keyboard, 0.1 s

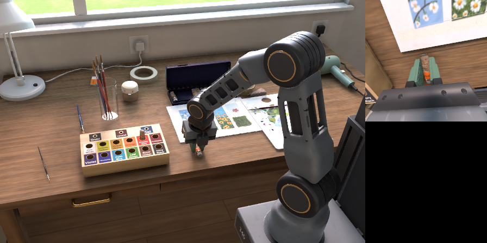R 65 778 892, -4 98 19, 97 -1 25, 17. Base. Camera 794, 2 61 79, 100 -3 0

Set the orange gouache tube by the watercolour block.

> z15
